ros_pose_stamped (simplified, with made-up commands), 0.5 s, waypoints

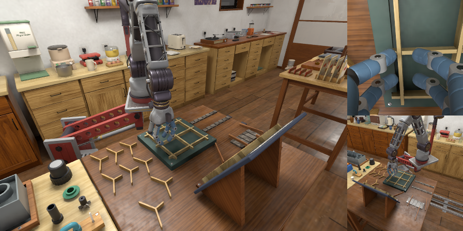R 379 -456 865, -2 0 -100, 86 51 -2, 19, tips 19 -18 147, 18 17 147, -18 18 146, -18 -18 147. Base. Camera 356 -1079 1335, 10 86 -50, 99 -13 -2
pose: {position: {x: 0.3786, y: -0.4557, z: 0.8652}, orientation: {x: -0.493, y: -0.870, z: 0.005, w: 0.008}}
gripper: {position: 0.0187}
thumb: {thumb_x: 0.0186, thumb_y: -0.0178, thumb_z: 0.1468}
index: {index_x: 0.0184, index_y: 0.0169, index_z: 0.1466}
middle: {middle_x: -0.0184, middle_y: 0.0175, middle_z: 0.1463}
ring: {ring_x: -0.0184, ring_y: -0.0180, ring_z: 0.1467}
base: {forward: 0.0000, left: 0.0000, turn_left: 0.000}

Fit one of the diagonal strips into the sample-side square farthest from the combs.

pose: {position: {x: 0.5761, y: -0.5099, z: 0.8596}, orientation: {x: -0.694, y: -0.720, z: 0.000, w: 0.003}}
gripper: {position: 0.0195}
thumb: {thumb_x: 0.0186, thumb_y: -0.0177, thumb_z: 0.1469}
index: {index_x: 0.0184, index_y: 0.0173, index_z: 0.1467}
middle: {middle_x: -0.0184, middle_y: 0.0184, middle_z: 0.1463}
ring: {ring_x: -0.0184, ring_y: -0.0178, ring_z: 0.1467}
base: {forward: 0.0000, left: 0.0001, turn_left: 0.000}
